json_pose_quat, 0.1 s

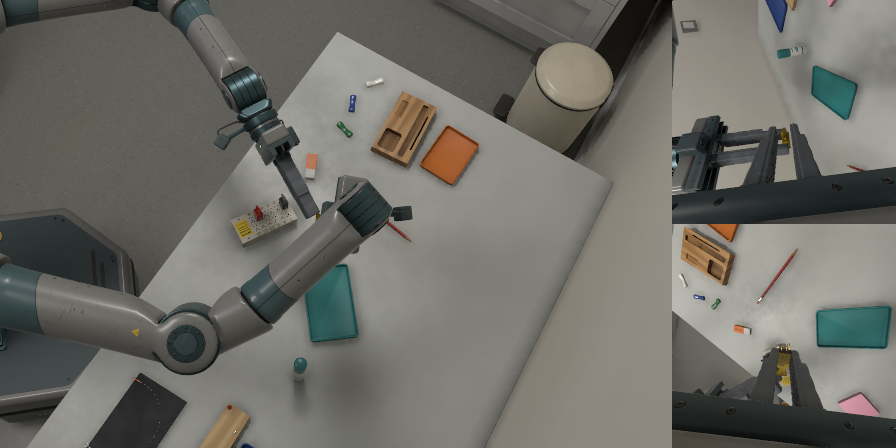R 751 -182 193, -5 34 -94, -28 -91 -32, 18. L 712 -157 195, 37 -87 -34, -5 34 -94, 20. Camera 531 -732 1527, 15 37 -92, 98 -18 9
{"right": {"position": [0.751, -0.182, 0.193], "rotation": [0.169, -0.975, 0.137, 0.049], "gripper": 0.018}, "left": {"position": [0.712, -0.157, 0.195], "rotation": [0.139, -0.127, 0.807, -0.559], "gripper": 0.020}}

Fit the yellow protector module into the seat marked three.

{"right": {"gripper": 0.000}, "left": {"position": [0.718, -0.168, 0.191]}}
